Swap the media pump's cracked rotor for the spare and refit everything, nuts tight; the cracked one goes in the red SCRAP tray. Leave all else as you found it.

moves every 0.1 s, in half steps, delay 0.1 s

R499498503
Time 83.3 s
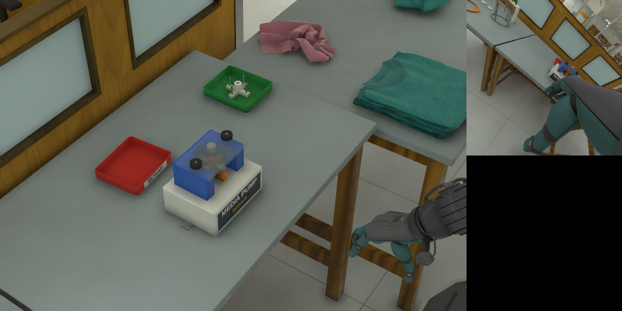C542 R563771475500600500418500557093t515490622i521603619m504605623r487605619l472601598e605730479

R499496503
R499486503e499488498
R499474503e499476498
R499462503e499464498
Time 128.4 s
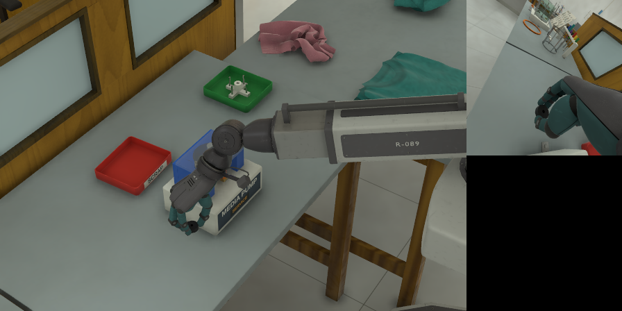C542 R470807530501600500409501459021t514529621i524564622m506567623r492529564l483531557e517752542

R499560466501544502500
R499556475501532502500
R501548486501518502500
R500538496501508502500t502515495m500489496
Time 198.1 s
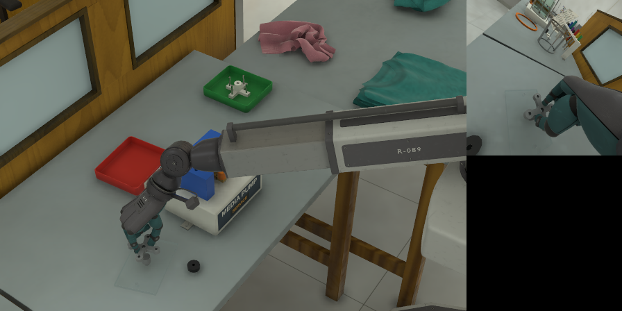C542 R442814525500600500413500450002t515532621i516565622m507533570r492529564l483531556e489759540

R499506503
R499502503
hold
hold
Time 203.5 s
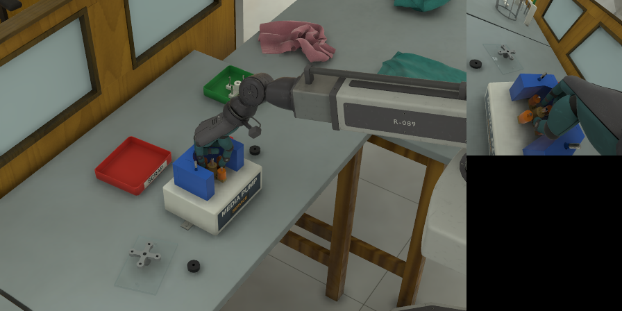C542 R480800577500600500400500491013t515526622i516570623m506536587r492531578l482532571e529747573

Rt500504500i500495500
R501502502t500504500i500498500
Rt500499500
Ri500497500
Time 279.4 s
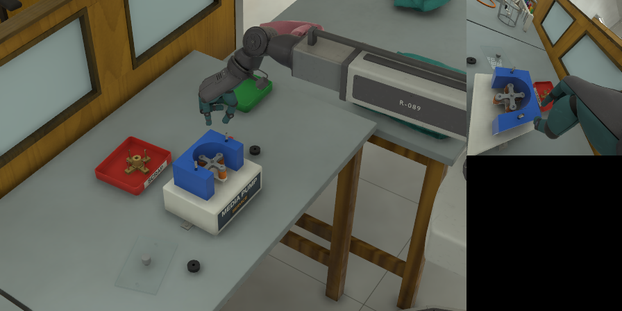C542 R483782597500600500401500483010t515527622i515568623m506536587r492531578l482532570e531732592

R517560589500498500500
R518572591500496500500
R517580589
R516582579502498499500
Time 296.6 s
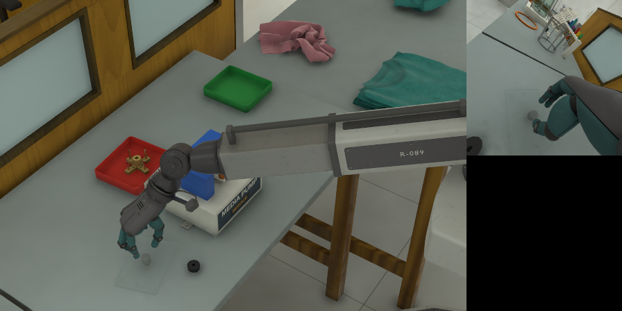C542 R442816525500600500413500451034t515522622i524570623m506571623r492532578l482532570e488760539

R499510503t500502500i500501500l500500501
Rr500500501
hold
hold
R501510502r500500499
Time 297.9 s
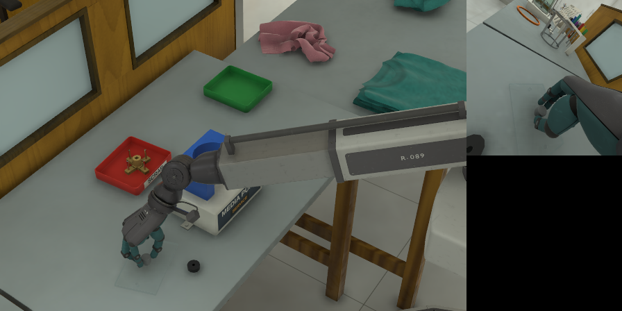C542 R442823525500600500413500451022t515529622i524565623m506566623r491532578l482532571e488767539

Rt500501500i500499500m500500499
Rt500506498i499497500m500499499r500499497l501500498
Rt501509496i499495499m500497498r500499496l502499496
Rr500499496
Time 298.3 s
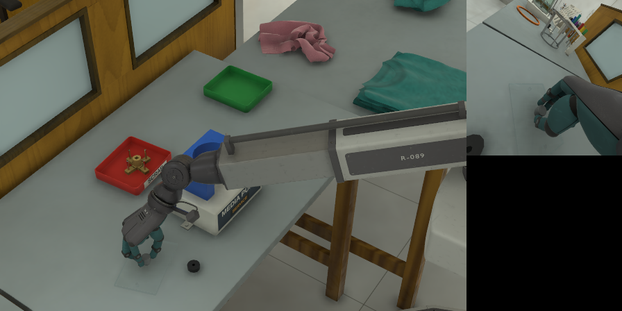C542 R442823525500600500413500451017t515530622i524563623m506563622r491531578l482532570e488767539

R501488502t501510497i499493498m500495499r500499496l502500496
R501474502r500499496l502500496
R502454503r500499496l501499496
R503434505r500499496l501499496
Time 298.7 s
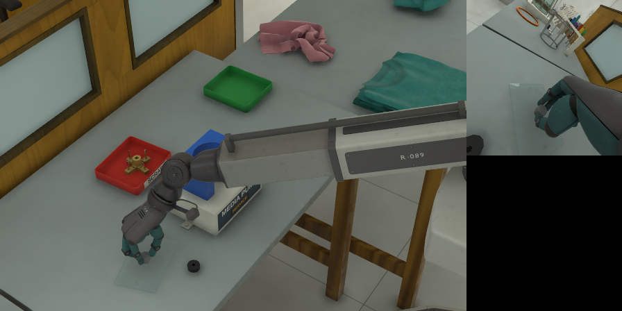C542 R442821525500600500413500451015t515532621i524562623m506561622r492530574l483531565e488765539

R508412514500502500500t501512496i499493498m500496498r500499496l501499496
R516400523500504500500t501513496i499492498m500495498r500499496
R524398533500506500500r500499496l500500498
R529408541500508500500t502513496r500499496
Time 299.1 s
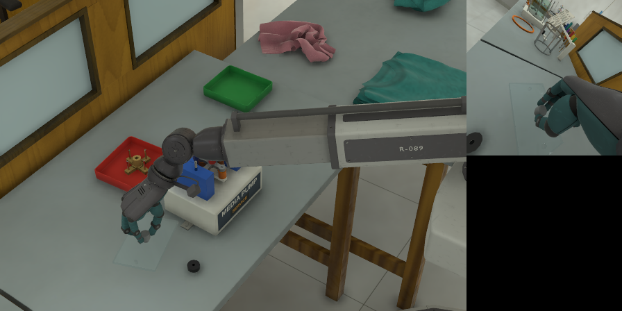C542 R444803527500600500412500452014t515532621i524562622m506561622r492529569l484530560e491750541

R530428543500508500500r500500496l500501499
R525448539500506500500
R519466528500504500500
R516480523500504500500i498491498r500500497l501501499
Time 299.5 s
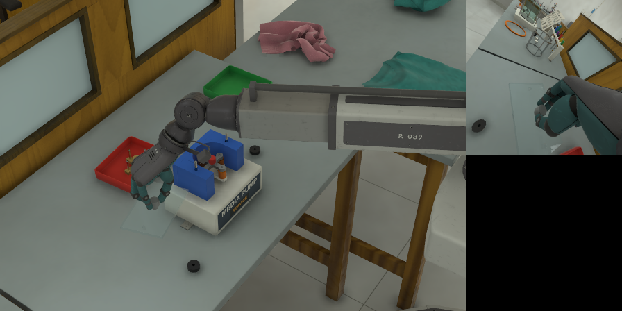C542 R450786536499600500410499457014t515532621i524562623m506561622r492528566l483530558e498736547

R515478526500504500500
R522472534499506498500
R535466549499508498500
R545460566500512500500
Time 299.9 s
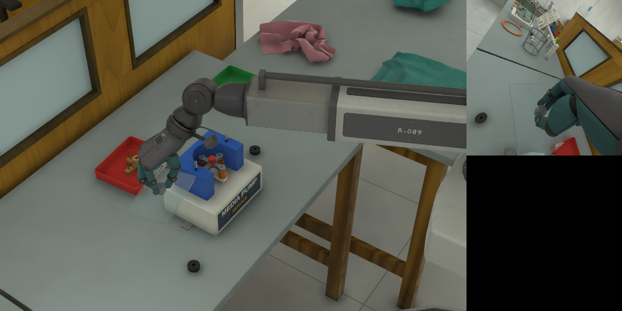C542 R454781542500600500408500461014t515532621i524562623m506561622r492528564l483531556e503731551

R555458579500514500500
R563464588502516499500
R562476591502516499500
R560486588500516500500
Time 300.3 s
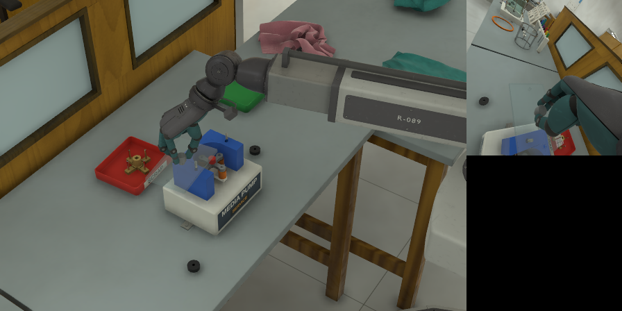C542 R466773558499600500404499471014t515532622i524562623m506561622r492528564l483531556e515724562

R553494575500514500500
R542500561501510497500
R527512542501506497500
R514524524500504500500
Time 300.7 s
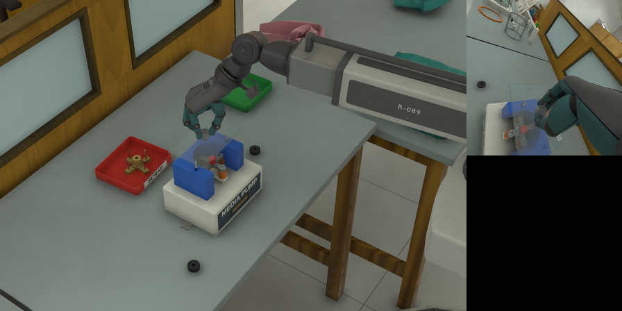C542 R478771575500600500402500481014t515532622i524562623m506561622r492528564l483531556e527723573

R507526512
R503522505
R501514502
R500508500m500494497l500500501
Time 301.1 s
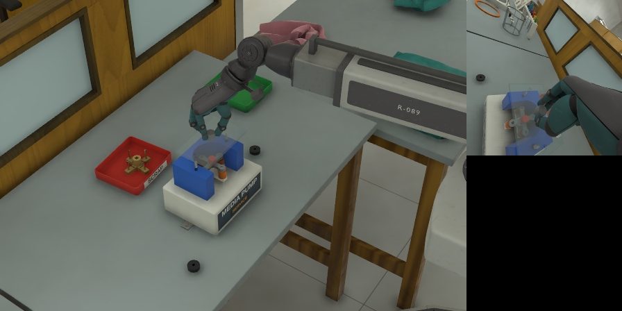C542 R480776578500600500402500482014t515532622i524562623m506561622r492528564l483531556e529727575

hold
hold
R499498503
hold
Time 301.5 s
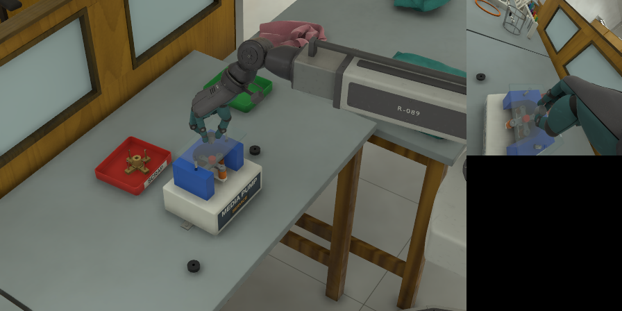C542 R480777578500600500402500482014t515532622i524561623m507560622r492528564l483531556e529728575

hold
R501504502
R500510504
R500510504
R499508503
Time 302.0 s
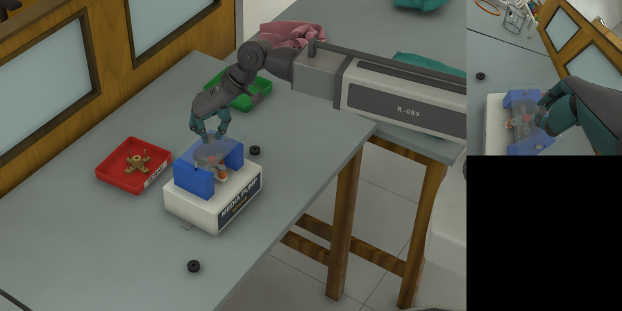C542 R480779578500600500402500482014t515532622i524561623m507560622r492528564l483531557e529729575

R501506502
R501504502
hold
hold
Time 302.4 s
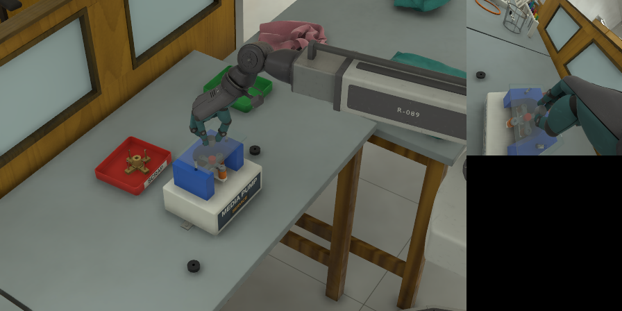C542 R480780578500600500402500482014t516532622i524561623m507560622r492528564l483531557e529730575

hold
R498510501
R499518503
R499522503
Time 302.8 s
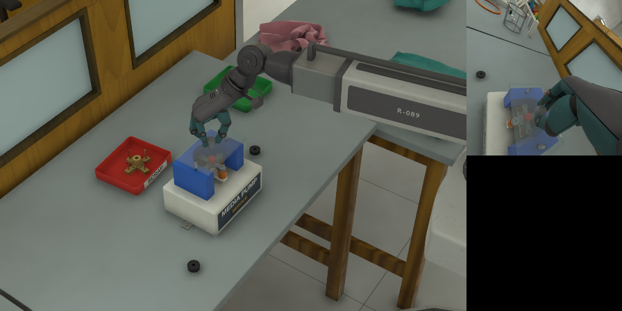C542 R480782578500600500402500482014t516532622i524561623m507560622r492528564l483531557e529731575

R499520503t501510497i499494499m499496499
R501514502t500503499i500498499m500499499r500500499
R501508502t500499500i500501500m500501500r500500501
Rr499500500
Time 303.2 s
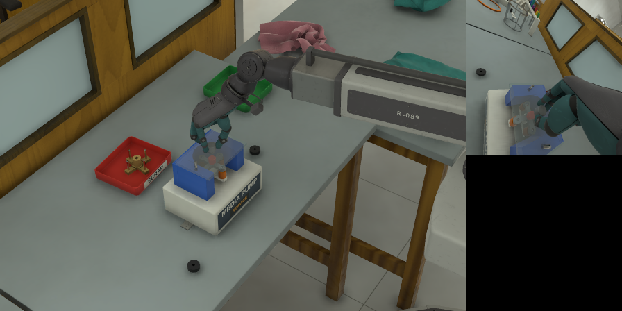C542 R480786578500600500402500482016t515531622i524562623m506561622r492528564l483531557e529735576

Ri500501500m500501500r500500499
Rt500499500i500501500m500501500r500500499
Rt500497500i500503500m500503500
Rt500493500i500508500m500507500r500500503l500500504
Rt500494500m500507501
Rt500497500r499502507l499500507
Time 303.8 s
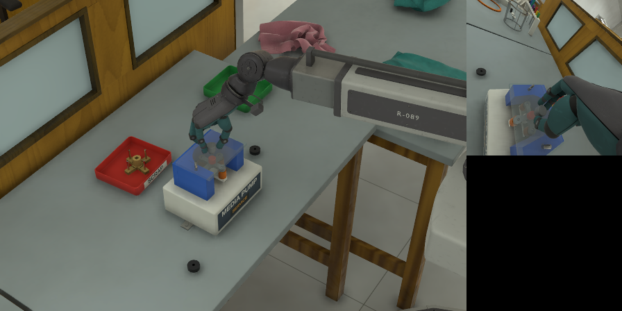C542 R480786578500600500402500482024t515527622i524566623m506565622r492528565l483531557e529735575

Rt500501500i500501500r499501506l500501509
Rt500499500i500502500m500503500
Rm500503500r500501503l500501504
Rr500501503l500501502
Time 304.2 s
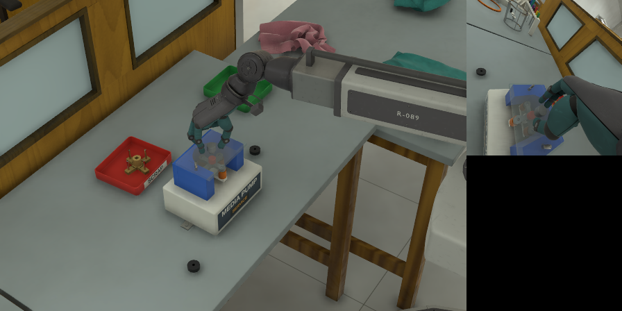C542 R480786578500600500402500482031t515524622i524571623m506570623r492530574l482531566e529735575

Rl500501502
R499494503r500501502l500501502
R499484503
R502472503r500501501
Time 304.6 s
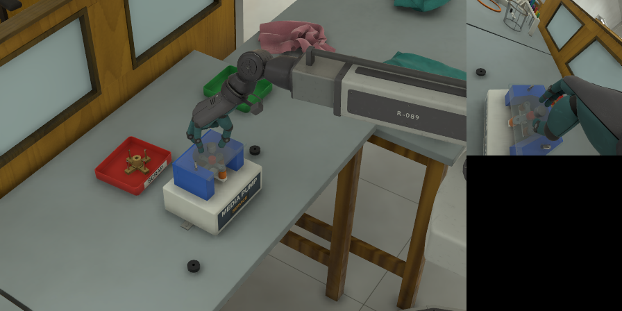C542 R480785578500600500402500482035t515523622i524572623m506572623r492531577l482533569e529735576

R504460507498498501500l500500501
R510464517t500499500i500501500m500501500l500500502
R519480533500496500500
R530496552502492499500
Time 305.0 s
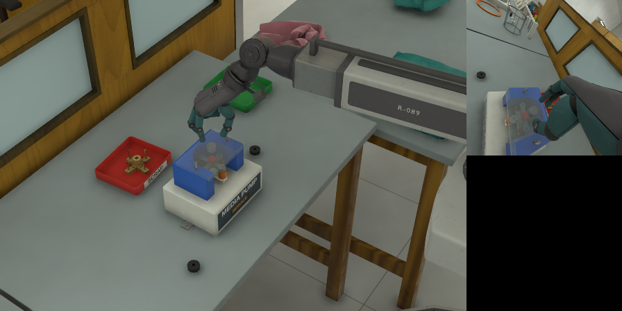C542 R481778580499600500402499481035t515523622i524573623m506573623r492532578l482533570e530729577

R541506566500490500500
R548518579500490500500
R553534587499490498500
R553552587501488497500
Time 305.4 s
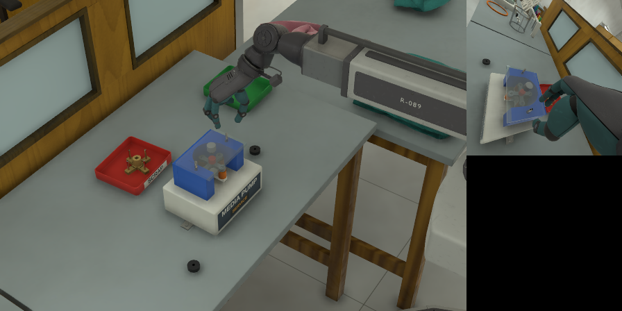C542 R491780596499600500404499474036t515522622i524573623m506573623r492532578l482533570e536730590

R550566582502488499500
R545576573500490500500
R541584566500492500500
R533590553502494499500
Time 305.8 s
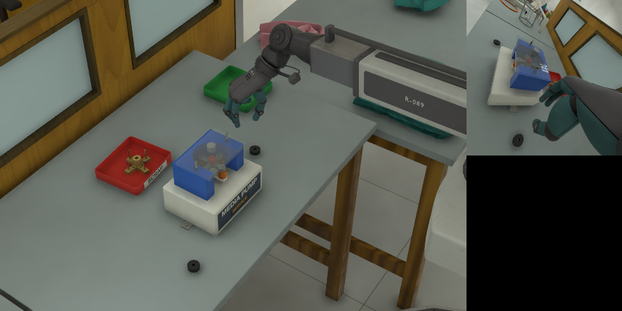C542 R502796613499600500406499466036t515522622i524573623m506573623r492532578l482533570e544742607

R523590535501496497500
R512578521
R506564510502498499500
R503546505
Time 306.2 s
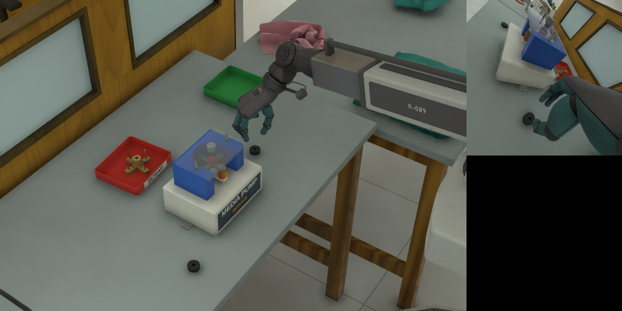C542 R506814620500600500407500463036t515522622i524573623m506573623r492532578l482533570e547758616

R501528502
R500516500
R498510501
hold
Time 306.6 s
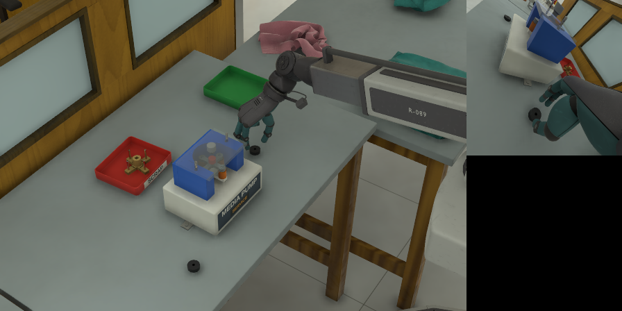C542 R506820620500600501407500463036t515522622i524573623m506573623r492532578l482533570e547764616

hold
R500502500
R501510502
R499520503
R499524503
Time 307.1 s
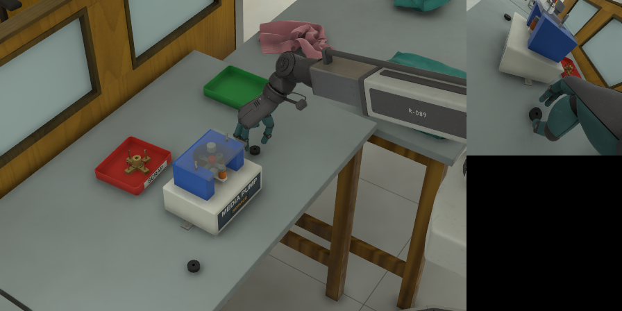C542 R506822620500600501407500463036t515522622i524573623m506573623r492532578l482533570e547765616

R498522501t500502500i500498500m500499500
R498514501t500505500i500495500m500495500
R498510501t500508500i500492500m500492500
Rt500510500i500490500m500490500
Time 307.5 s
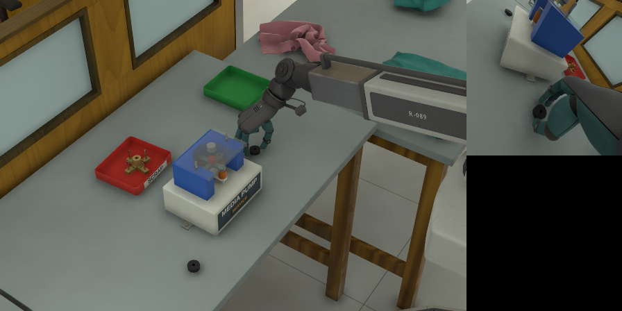C542 R506826620500600501407500463033t515524622i524571623m506572623r492532578l482533570e546769617

Rt500504499i500498499m500499499r500499499l501500500
R501500502t501508497i499497499m500498498r500499496l501499497
Rt502514494i498495498m499495497l501499496
Rt502513496i499493498r500499496l502499496
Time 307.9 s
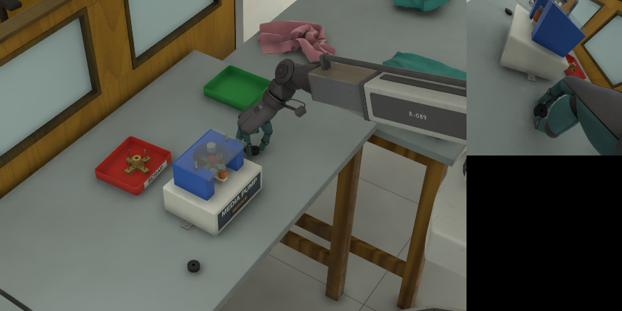C542 R506827621500600501407500463024t515528622i524567623m507568622r492531577l482532570e546769617

Rt501513496i499491498m500492498r500499496l502500496
R500498500r500499496l502500496
R500490500r500499496l501499496
R498478501r500499496l500499496
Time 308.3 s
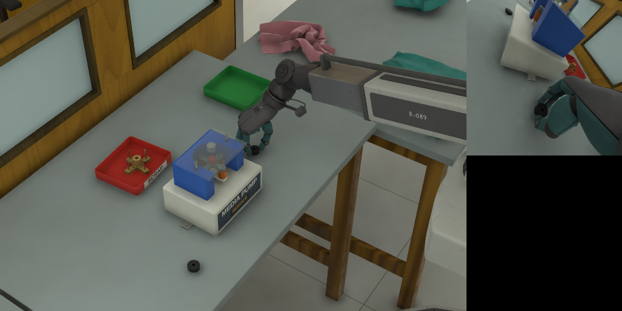C542 R506827620500600501407500463022t515529621i524567623m506567622r492530573l483531564e547769616

R498458501
R498438497500496500500t501514496r500499496l500500497
R494418490500486500500r500499496l501500497
R488406484498476501500
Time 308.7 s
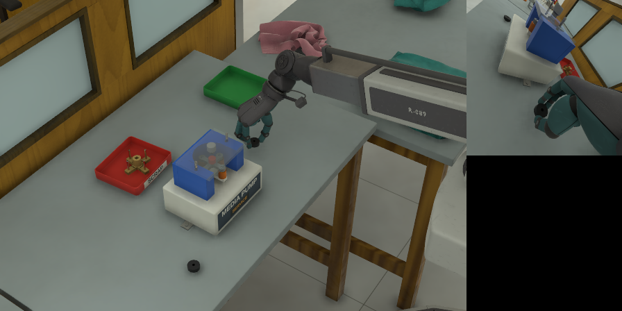C542 R506820620500600501407500462022t515529621i524566623m507567622r492529569l483530560e547762616

R481402472498464501500t502514496r500500496
R474404460499450498500
R468418449499436498500
R463434445498430501500
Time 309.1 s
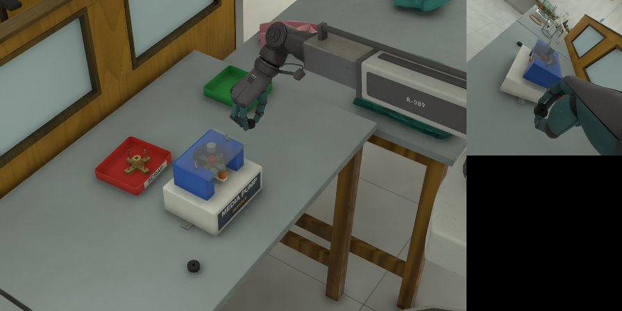C542 R502796614500600501421501438022t515529622i524566623m507566622r492528565l484530557e539744616

R462444443497428499500
R464448442497426499500
R466454446497432499500
R469458451499438498500
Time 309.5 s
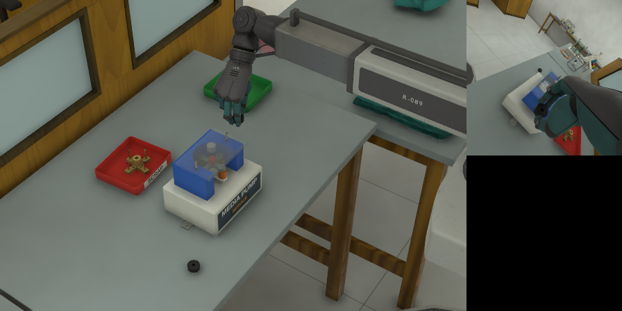C542 R495783601499600501465501406022t515529622i524566623m507566622r492528565l484530557e521732612

R473468462499450498500
R481482472497462499500
R487502482498476501500
R492518491500486500500
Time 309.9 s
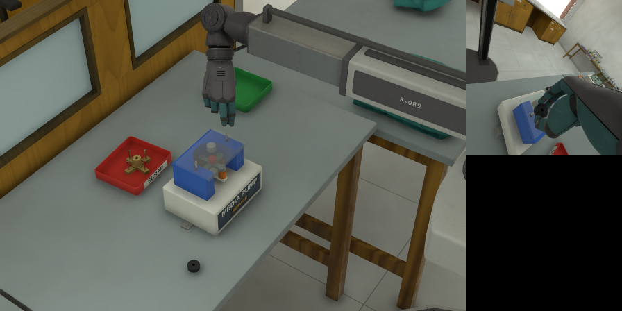C542 R489776592500600501503501400022t515529622i524566623m507566622r492528565l484530557e506727606

R497522495
R500520500
R499514503
R499506503
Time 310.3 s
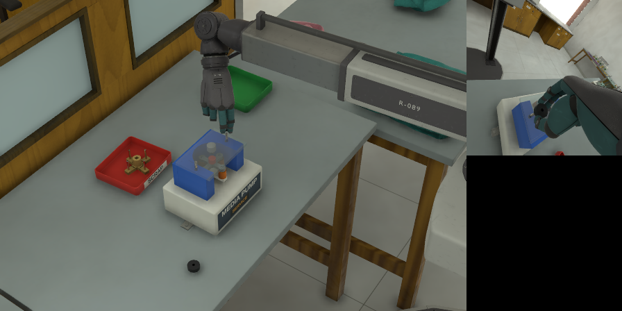C542 R488780590500600501510501400022t515529622i524566623m507566622r492528565l484530557e503730604

R501502502
hold
hold
R499506503
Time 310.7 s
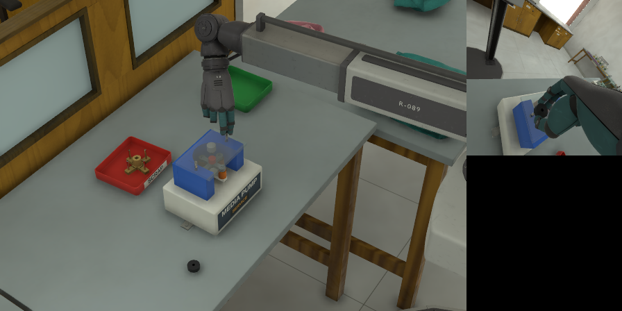C542 R488781590500600501509501400022t515529622i524566623m507566622r492528565l484530557e503731604

R499512503497500499500
R499512503
R501510502
R501508502
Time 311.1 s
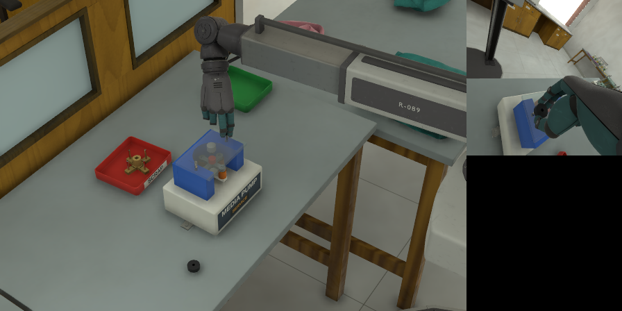C542 R488783590500600499509499400022t515529622i524566623m507566622r492528565l484530557e503733605

R501506502
hold
hold
R498500501
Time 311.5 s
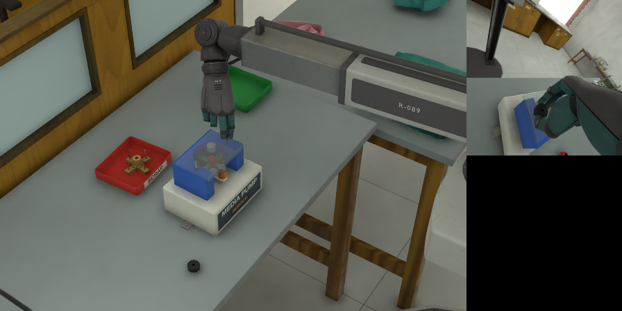C542 R488784590500600500509499400022t515529622i524566623m507566622r492528565l484530557e503734605

hold
hold
hold
R501506502500488500500
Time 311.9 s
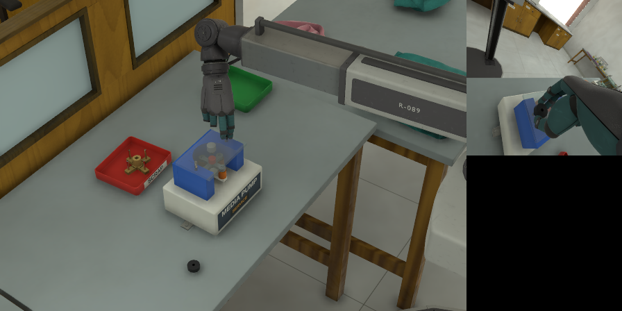C542 R488784590500600500509500400022t515529622i524566623m507566622r492528565l484530557e503734605

R503512501501476502500
R502512499501478502500
R500506500500486500500
R501502502500492500500
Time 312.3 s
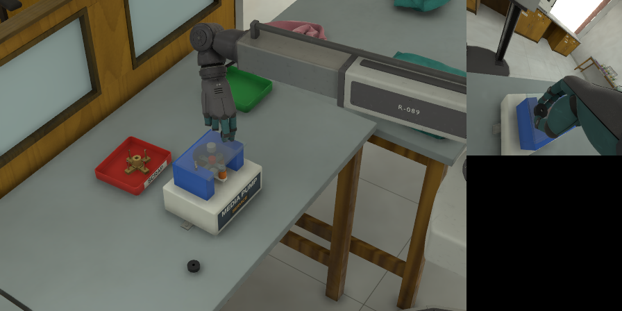C542 R489786590499600500523500403022t516529622i524566623m506566622r492528565l484530557e500736604

hold
hold
R500502500500548500500t502519494i498491498m499493498
R500502500500598500500t503529488i498485496m499488495r499501498l500501501
